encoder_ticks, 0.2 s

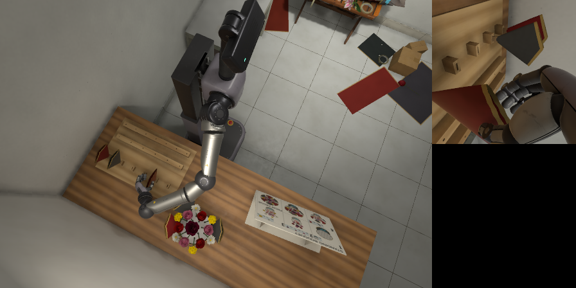R joints 56 61 -54 66 48 -83 40, -115 -534 149, 1 69 -72, -100 0 -1, 32, tips 13 17 104, 18 62 105, 3 61 105, -10 62 102. Torso joints 834. Base. Camera 231 -488 1427, -9 21 -97, 90 44 1
2685,2746,1429,2793,2592,1100,2507,32,13,17,104,18,62,105,3,61,105,-10,62,102,834,0,0,2048

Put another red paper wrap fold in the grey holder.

2684,2737,1438,2807,2592,1113,2509,33,13,17,104,18,62,105,3,61,105,-10,62,102,834,0,0,2048
